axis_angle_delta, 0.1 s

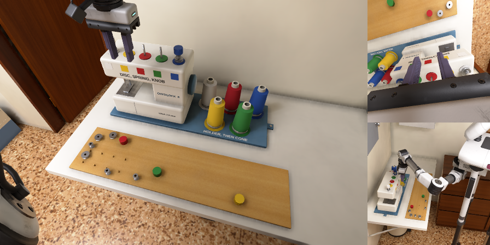R 637 203 295, 0 0 -100, -28 96 0, 36. Base. Camera 324 -201 588, 54 37 -76, 55 -83 -1

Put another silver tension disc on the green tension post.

position: -3.7 2.5 -3.6; rotation: 0.00 -0.01 1.00 6.3
base: 0.0 0.0 0.0
